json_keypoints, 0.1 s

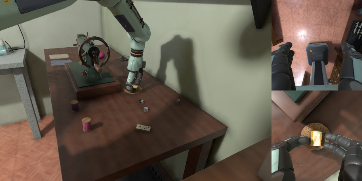R 388 -861 19, 13 0 -99, 57 -82 8, 44, tips 0 -34 158, 15 32 160, -15 32 160. L 577 -11 213, 0 0 -100, 0 -100 0, 152, tips 0 92 177, 15 -91 178, -15 -91 178. Camera -286 -374 426, 71 -53 -46, -59 -81 3
{"right": {"points": [372.1, -860.1, 138.4, 369.6, -834.5, 17.0, 405.7, -886.6, 21.9], "thumb": [0.0, -34.0, 158.3], "index": [15.2, 32.1, 159.6], "middle": [-15.2, 32.1, 160.2]}, "left": {"points": [577.2, -11.5, 332.6, 577.3, -97.6, 212.6, 577.1, 74.7, 212.7], "thumb": [0.0, 92.1, 176.6], "index": [15.2, -90.6, 178.0], "middle": [-15.2, -90.6, 178.0]}}

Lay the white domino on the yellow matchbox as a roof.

{"right": {"points": [357.0, -849.8, 161.2, 353.4, -824.2, 39.7, 389.8, -876.7, 44.5], "thumb": [0.0, -34.3, 158.3], "index": [15.2, 32.2, 159.5], "middle": [-15.2, 31.5, 160.1]}, "left": {"points": [577.0, -11.3, 332.9, 577.1, -97.5, 212.9, 577.0, 74.8, 212.8]}}
